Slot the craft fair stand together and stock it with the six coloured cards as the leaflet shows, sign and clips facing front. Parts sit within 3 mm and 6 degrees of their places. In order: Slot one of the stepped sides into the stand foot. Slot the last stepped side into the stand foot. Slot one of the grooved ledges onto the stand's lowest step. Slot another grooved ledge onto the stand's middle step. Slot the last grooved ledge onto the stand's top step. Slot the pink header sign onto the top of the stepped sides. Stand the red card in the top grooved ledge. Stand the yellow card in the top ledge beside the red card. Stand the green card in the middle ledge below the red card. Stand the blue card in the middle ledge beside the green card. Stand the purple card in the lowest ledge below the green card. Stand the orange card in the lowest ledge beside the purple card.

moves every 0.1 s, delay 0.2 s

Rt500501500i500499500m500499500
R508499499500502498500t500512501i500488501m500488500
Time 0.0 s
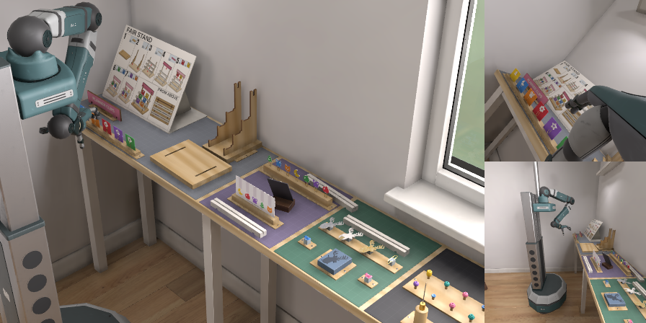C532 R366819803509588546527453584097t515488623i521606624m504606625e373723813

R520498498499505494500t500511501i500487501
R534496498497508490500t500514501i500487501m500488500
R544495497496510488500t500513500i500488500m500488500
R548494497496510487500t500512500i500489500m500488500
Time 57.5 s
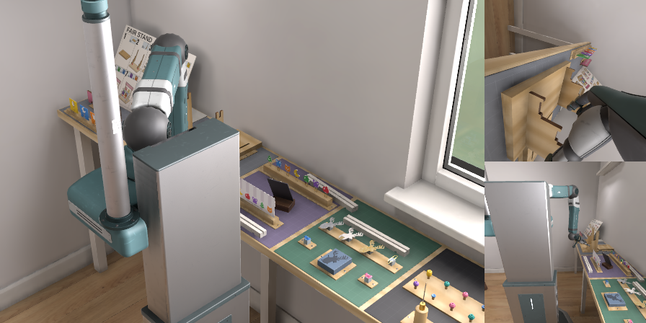C532 R460830778563548561429505570068t515490624i516602625m506543574e448712725

R515490485497510512500i500490500
R518494482497511511500t500502498i500491499
R519497481498511510500t500507499i500490500
R517499483498510509500t500509500i500490500
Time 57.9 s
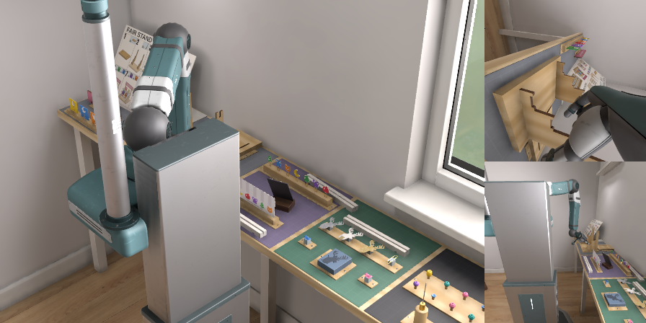C532 R463825773561559552436498577046t515504625i515585626m506543574e451703723

R514499486499508507500t500511500i500495500
R511499489499507506500t500510500i500496500
R508499493t500499500i500497500
R504500497t500507499i501487498m500500498
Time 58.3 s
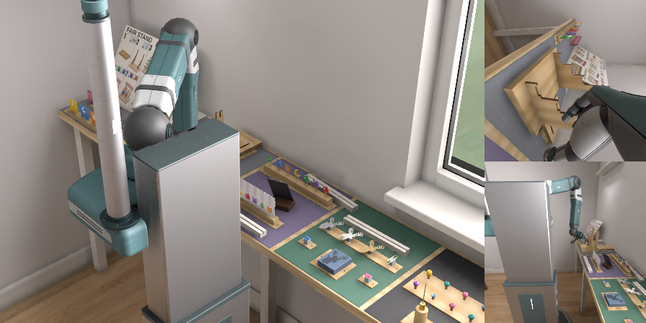C532 R470825766559569542448493585032t515512625i515575626m506543574e456700721

Rt500504500i500499500m500501500
R500500500500500500500t501514498i501490498m500500499
Rt500502500i499506501m500500501
Rt500499500 B496500500
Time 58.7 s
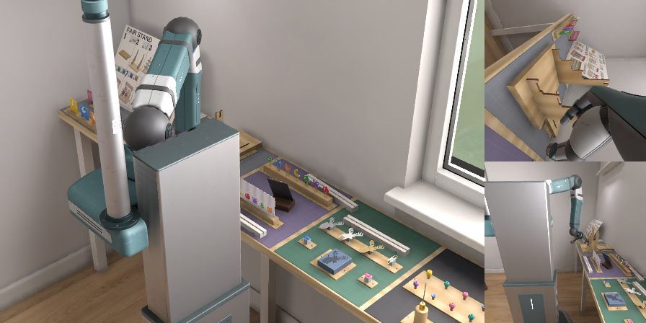C532 R472825764559571540451492587021t515520624i516568625m506544573e458699721

B487500500
B475500500
B463500500
B453500500
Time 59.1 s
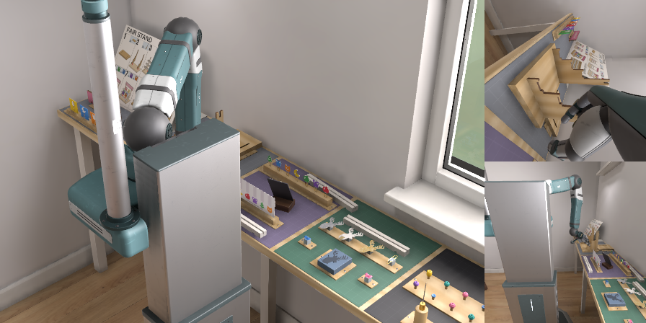C532 R473825763559571539451492587021t515522624i515572626m506543574e459699719

B444500500
B438500499
B433500499
B431500499
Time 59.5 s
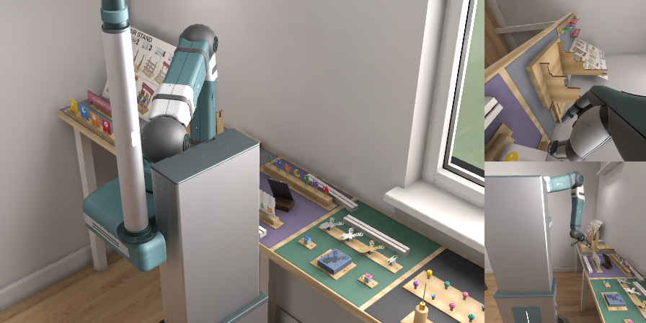C532 R485825750559571539451492587022t515521624i515573626m506543574e471699706

B431500500
B433500500
B437500500
B444500500
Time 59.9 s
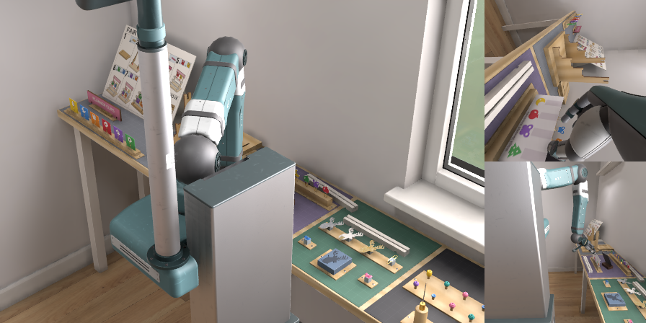C532 R505825729559571539452492587022t515521624i515573626m506543574e490699685

B453500500
B463500500
B475500499
B487500499
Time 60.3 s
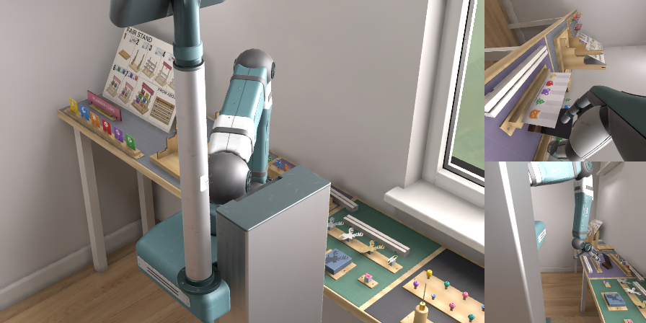C532 R521825711559571540452491587022t515521624i515573626m506543574e506699668

hold
hold
hold
hold
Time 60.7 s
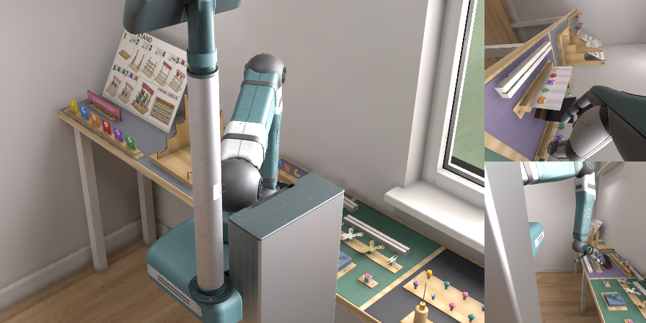C532 R525825706559571539452491587022t515521624i515573626m506543574e511699663

R502500499
R508502500500504503500
R516503499499508506500
R525505498499512510500
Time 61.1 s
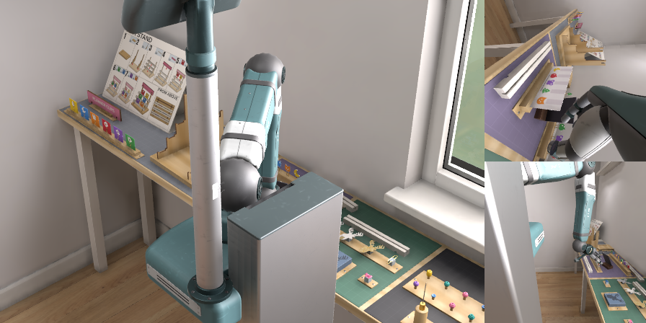C532 R526825706559571539452492587022t515521624i515573626m506543574e512699663

R530505498499514511500
R532506498499515512500
R533506498499515512500
R534507498500516512500
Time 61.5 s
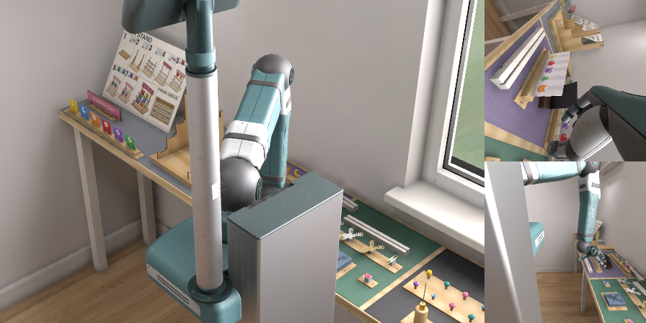C532 R534827706555578530467488593022t515521624i515573626m506543574e517699661

R534507497500515511500
R533507497500515511500
R533506497500516511500
R534507496501516511500
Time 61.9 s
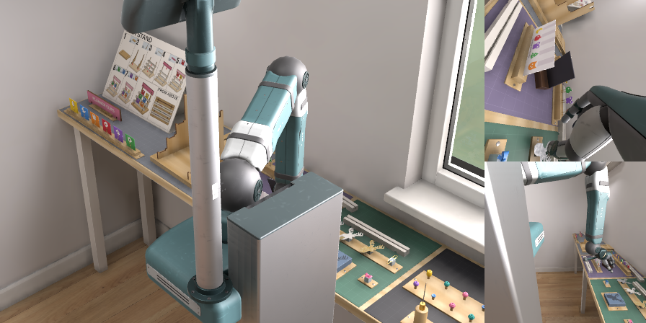C532 R549830704545588517493485599022t515521624i515573626m506543574e528699658

R534507496501516511500
R534507497501516511500
R535506497501516511500
R535507496502516510500
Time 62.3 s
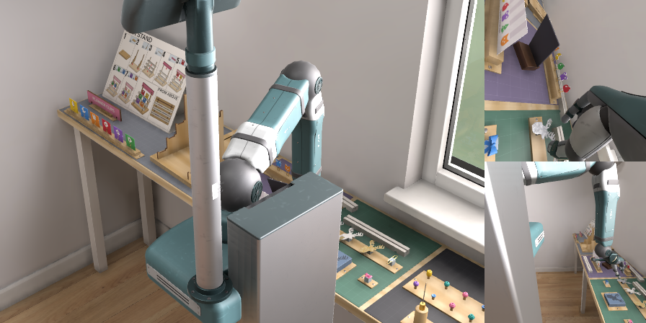C532 R562834703533594509518485597022t515521624i515573626m506543574e535701654

R534507496502516510500
R534507496502516510500
R535507496502516510500
R535508495502516510500
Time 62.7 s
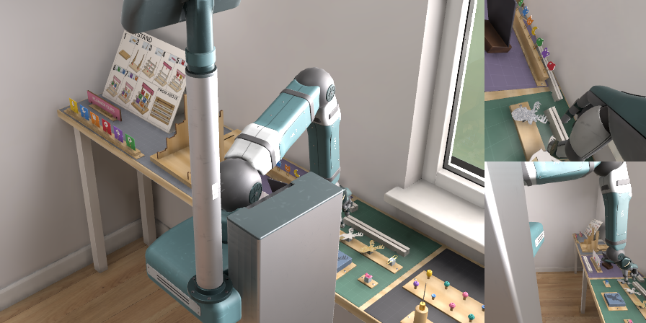C532 R574837702521598505539487591022t515521624i515573626m506543574e541704652

R534507495502516510500
R531506496502514509500
R526506496502512507500
R520504497502509505500
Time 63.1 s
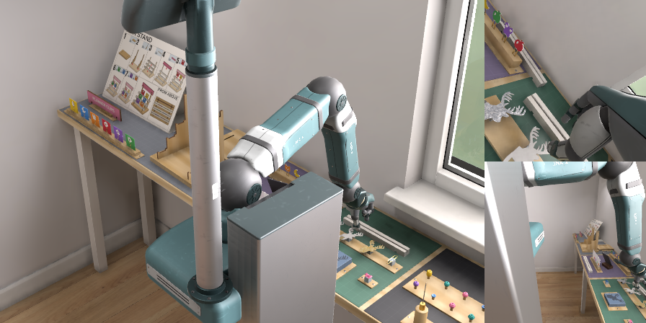C532 R587840701508600504560492579022t515521624i515573626m506543574e547708648

R515503497501507504500
R509501498501504502500
hold
hold
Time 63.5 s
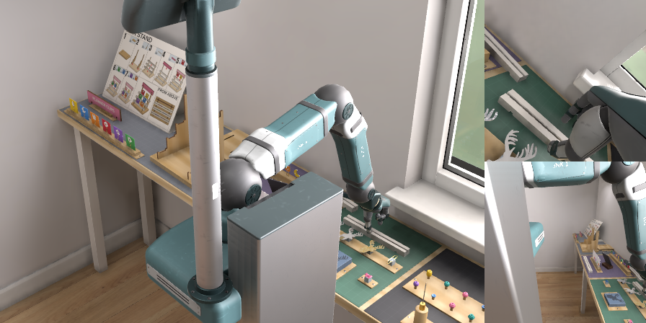C532 R595842700500600505572497570022t515521624i515573626m506543574e551711646

R500500500
R500501500
R499506501
R498512501
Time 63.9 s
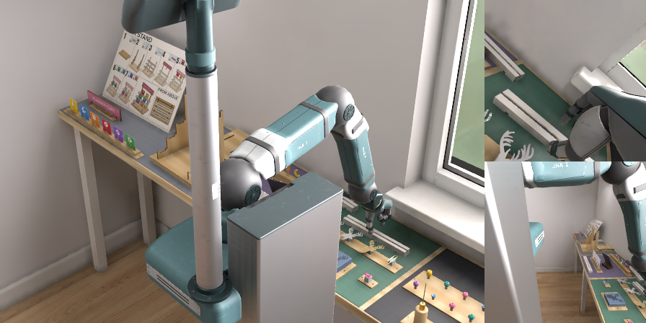C532 R596842700499600506573496569022t515521624i515573626m506543574e551712645

R498514500
R500511500
R500509500
R500508500
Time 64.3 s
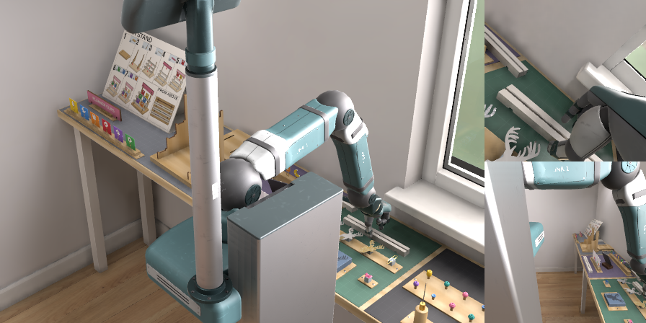C532 R596846700499600506572496569022t515521624i515573626m506543574e552715646

R500505500
R500502500
hold
hold
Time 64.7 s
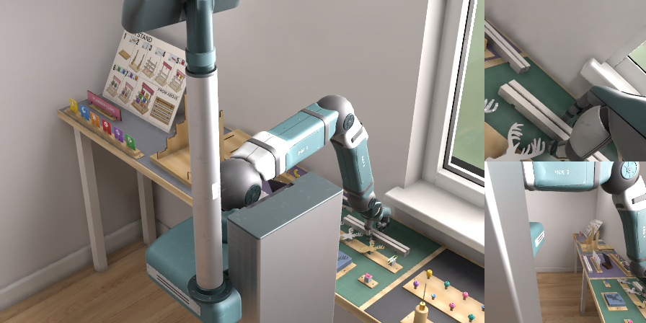C532 R596849700499600506572496569022t515521624i515573626m506543574e552718646

Rt500505500i500493499
hold
Rt500505500i500494500
Rt500504500i500496500
Rt500503500i500496500
Rt500504500
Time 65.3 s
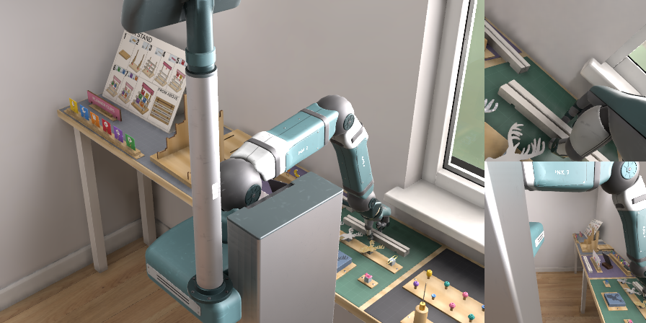C532 R596849700499600506572496569015t515526624i515567625m506543574e552718646

Rt500501499
Rt500505498i501494498m500500498
Rt501509498i502490497m500500497
Rm500500497
Rt501510498m500500497
Ri501491498m500500497
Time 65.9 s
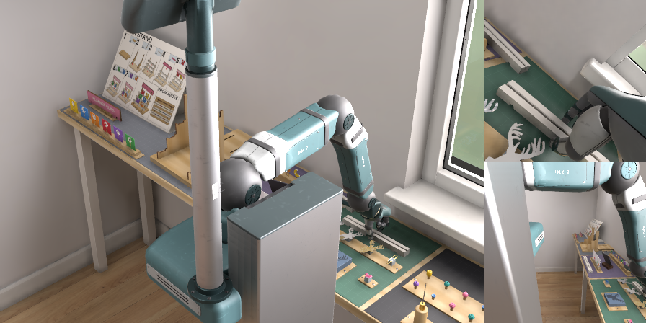C532 R596849700499600506572496569012t515527624i516564625m506543572e552718646

R500496500m500500497
R500490500m500500497
R496482496
R490477489m500500497
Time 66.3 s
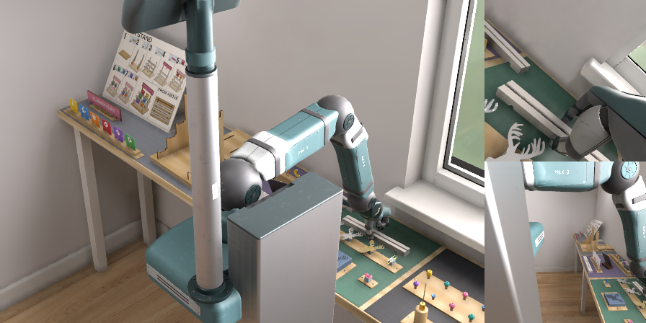C532 R596848700499600506572496569011t516528624i516564625m506543568e552717646

R483472481
R478469474m500500497
R474467470
R472467468
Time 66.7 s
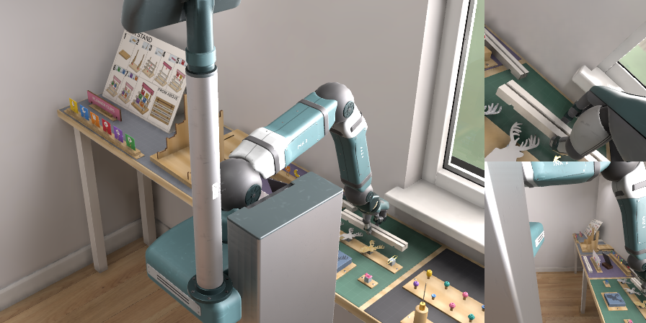C532 R592840696500600506572496569011t516528624i516564625m506544565e551707645

R471471466m500501499
R469479464500501501500
R467489462
R466500461
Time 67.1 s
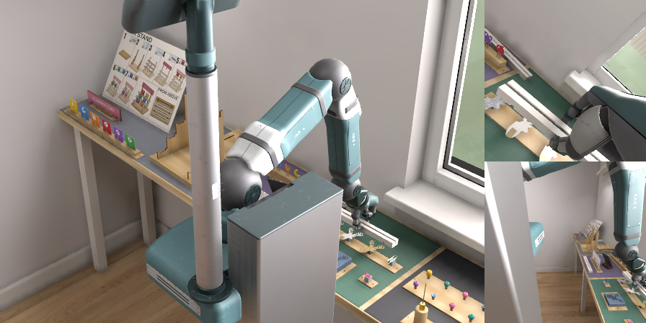C532 R581827683500600506573496569012t516528624i516564625m506544563e547690640

R467508463499500500500
R471511466
R475510471500501500500
R480508477
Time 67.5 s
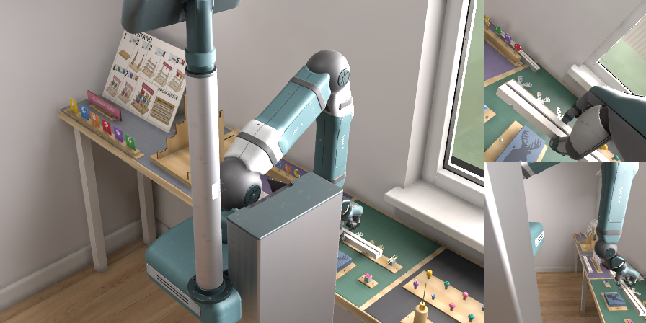C532 R566826665500600506573496568012t516528624i516564625m506544563e547687638

R487505485
hold
R498501499499500501500
R500500500
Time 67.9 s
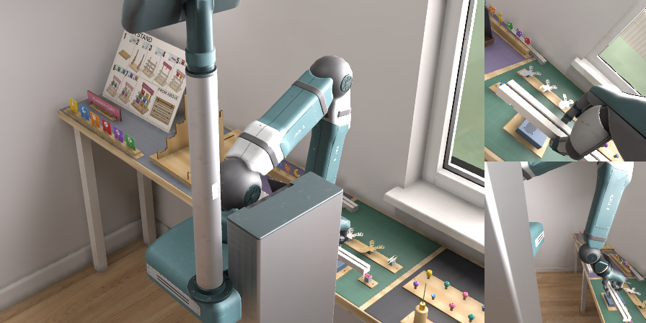C532 R560828657500600507574495567012t516528624i516564625m506544563e548690639

hold
hold
B501500500
B506500500
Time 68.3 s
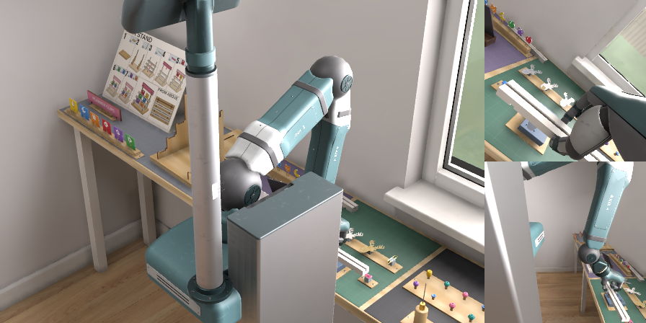C532 R559829657499600506574497567012t516528624i516564625m506544563e548690639

B512500500
B520500500
B526500500
B532500500
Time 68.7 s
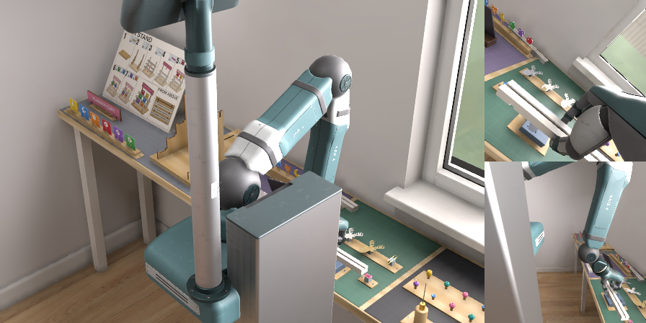C532 R557829659499600506574497567012t516528624i516564625m506544563e545690642

B538500500
B544500500
B550500500
B555500500
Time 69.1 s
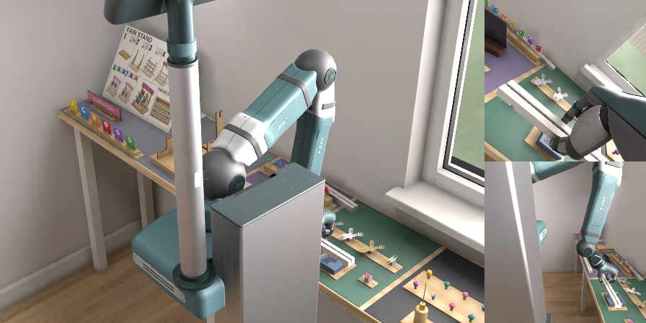C532 R549829667499600506574497567012t516528624i516564625m506544563e538690650

B559500500
B563500500
B567500500
B571500500
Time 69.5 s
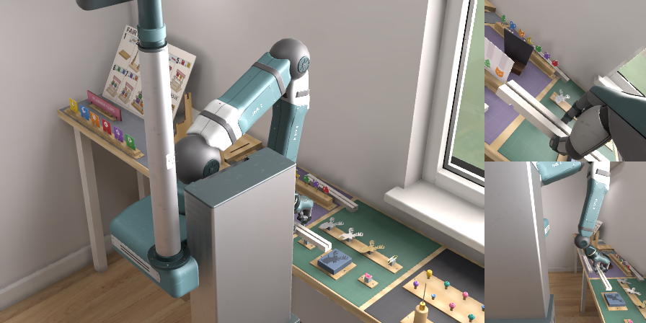C532 R532829686499600506574497567012t516528624i516564625m506544563e519690671

B573500500
B574500500
B576500500
B577500500
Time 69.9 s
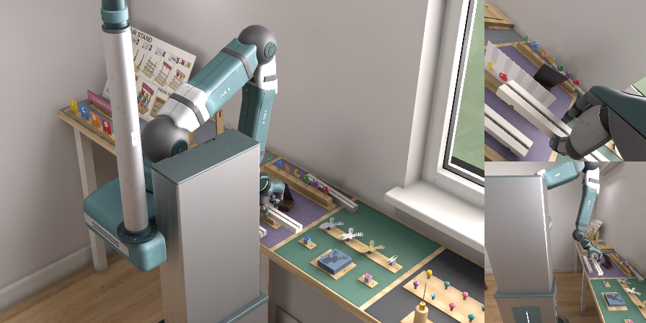C532 R515829705499600506574497567012t516528624i516564625m506544563e504690687

B578500500
B578500500
B576500500
B575500500
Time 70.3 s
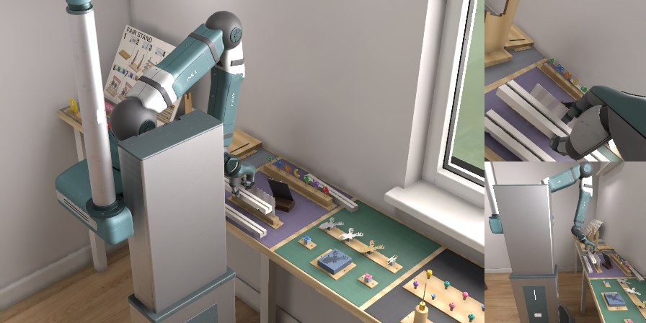C532 R494829728499600506574497567012t516528624i516564625m506544563e483690711

Rt502509498m500501500 B572500500
B570500500
B566500500
B563500500
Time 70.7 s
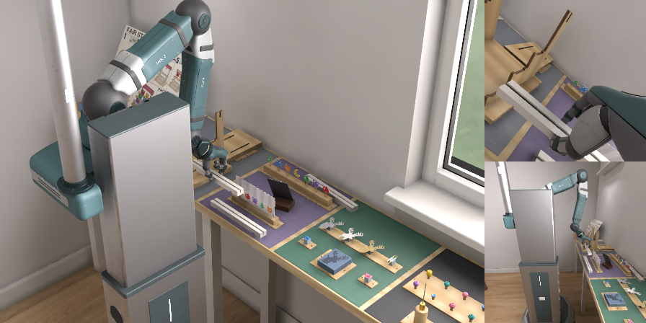C532 R473829751499600506574497567012t516528624i516564625m506545563e462690734

B558500500
B554500500
B549500500
B543500500
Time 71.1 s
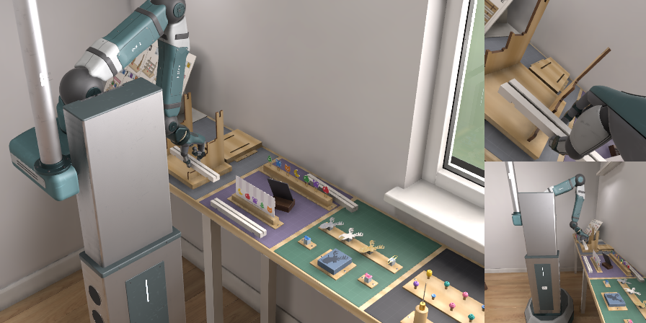C532 R455829771499600506574497567012t517528624i516564625m506545563e444690753

B537500500
B531500500
B525500500
B518500500
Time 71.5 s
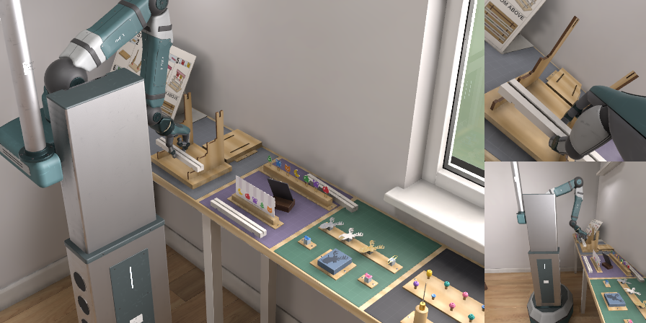C532 R443829784499600506574497567012t517528624i516564625m506545563e432690766

B512500500
hold
hold
hold
